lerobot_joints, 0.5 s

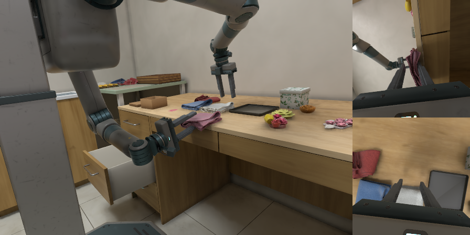R joints 87 5 -108 62 84 -66 62, 763 0 796, 21 -1 -98, -4 -100 0, 60. L joints 12 6 -93 91 -90 -91 5, 412 -88 752, 98 -3 22, 22 0 -98, 41. Torso joints 666. Base. Camera -164 -670 962, 62 75 -23, 75 -65 -9
{"right_j1.pos": 87.0, "right_j2.pos": 5.2, "right_j3.pos": -107.9, "right_j4.pos": 62.0, "right_j5.pos": 84.3, "right_j6.pos": -66.5, "right_j7.pos": 62.5, "right_grip.pos": 47, "left_j1.pos": 12.5, "left_j2.pos": 6.1, "left_j3.pos": -92.8, "left_j4.pos": 91.1, "left_j5.pos": -90.4, "left_j6.pos": -91.1, "left_j7.pos": 5.2, "left_grip.pos": 32, "t1.pos": 665.9, "forward.pos": 0.0, "left.pos": 0.0, "turn_left.pos": 0.0}

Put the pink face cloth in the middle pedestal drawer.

{"right_j1.pos": 87.0, "right_j2.pos": 5.2, "right_j3.pos": -107.9, "right_j4.pos": 62.0, "right_j5.pos": 84.3, "right_j6.pos": -66.5, "right_j7.pos": 62.5, "right_grip.pos": 47, "left_j1.pos": 11.9, "left_j2.pos": 6.8, "left_j3.pos": -91.3, "left_j4.pos": 94.9, "left_j5.pos": -85.5, "left_j6.pos": -89.0, "left_j7.pos": 2.3, "left_grip.pos": 26, "t1.pos": 665.9, "forward.pos": -0.2, "left.pos": 0.0, "turn_left.pos": 0.0}
